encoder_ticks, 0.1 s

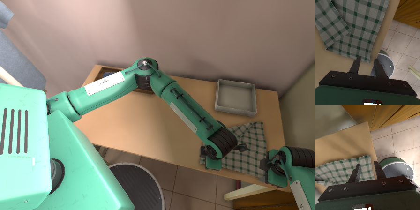R joints 114 60 -122 103 -82 74 -78, 574 -378 40, 3 1 -100, -89 -46 -3, 41. L joints 90 -9 -92 85 90 -89 45, 458 -204 40, 1 1 -100, -76 -65 -2, 41. Torso joints 482. Base. Camera 212 -235 751, 32 44 -84, 75 -66 -6
3340,2729,654,3222,1113,2893,1156,41,3077,1943,1000,3020,3069,1039,2561,41,482,0,0,2048

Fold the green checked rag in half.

3310,2728,648,3221,1091,2862,1168,41,3056,1943,978,3022,3047,1060,2569,41,485,0,0,2048
